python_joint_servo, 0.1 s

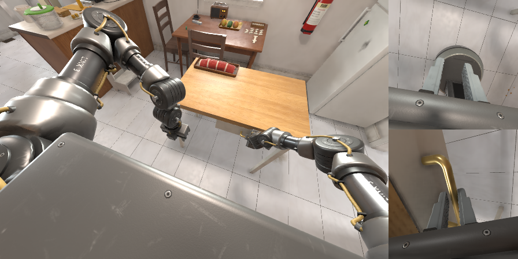R joints 66 12 -124 61 -23 -30 47, 647 -167 747, 56 0 -83, -83 -1 -56, 16. L joints 97 28 -120 139 -67 -24 16, 369 202 975, 14 -5 -99, 0 -100 5, 31. Torso joints 839. Base. Camera 113 26 1521, 50 20 -84, 37 -93 0
right.servo_j([1.150, 0.216, -2.159, 1.058, -0.404, -0.523, 0.821])
right.gripper.move(0.016)
left.servo_j([1.690, 0.491, -2.094, 2.429, -1.162, -0.424, 0.281])
left.gripper.move(0.031)
torso.move(0.839)
base.move(0.000, 0.000, 0.000)

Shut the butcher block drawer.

right.servo_j([1.149, 0.205, -2.157, 1.021, -0.392, -0.513, 0.813])
right.gripper.move(0.014)
left.servo_j([1.689, 0.493, -2.093, 2.423, -1.160, -0.421, 0.273])
